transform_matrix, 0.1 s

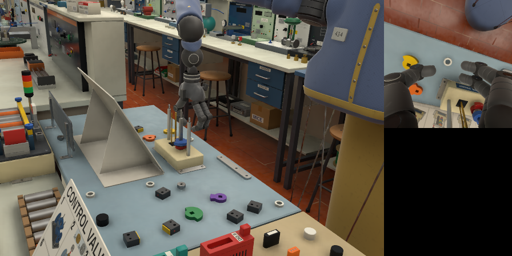R 556 -329 57, -1 0 -100, -24 97 0, 50, tips 0 -37 160, 15 36 162, -15 35 162. Base. Camera 1208 800 567, -47 -80 -37, -87 49 3
matrix: -0.971 -0.237 -0.010 0.556 -0.237 0.971 0.002 -0.329 0.009 0.004 -1.000 0.057; gripper: 0.050; thumb: 0.000 -0.037 0.160; index: 0.015 0.036 0.162; middle: -0.015 0.035 0.162
base: 0.000 0.000 0.000

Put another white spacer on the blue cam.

matrix: -0.965 -0.264 -0.005 0.554 -0.264 0.965 -0.006 -0.335 0.007 -0.004 -1.000 0.036; index: 0.015 0.035 0.162; middle: -0.015 0.036 0.162
